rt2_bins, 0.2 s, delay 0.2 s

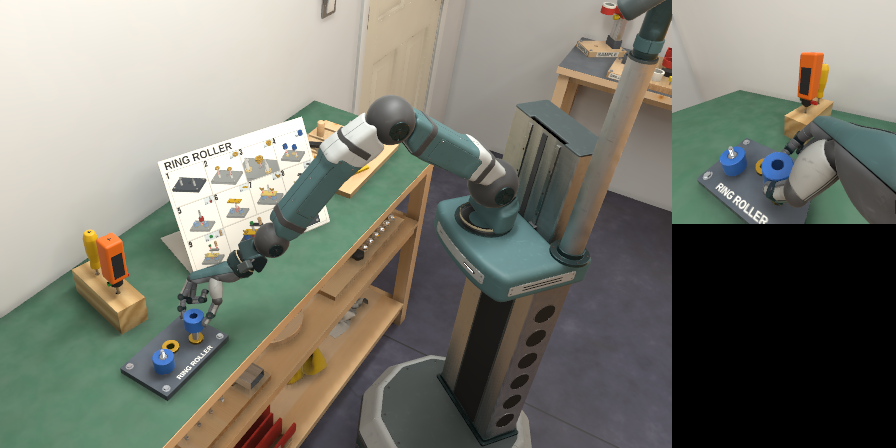R 762 -9 86, 45 46 -77, 72 -70 0, 23, tips 15 20 124, 15 73 125, 6 45 63. Base. Camera 912 993 1133, -33 -71 -62, -92 38 7

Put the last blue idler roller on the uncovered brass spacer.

0 128 128 122 128 128 128 233 128 128 128 128 128 128 128 128 128 128 128 128
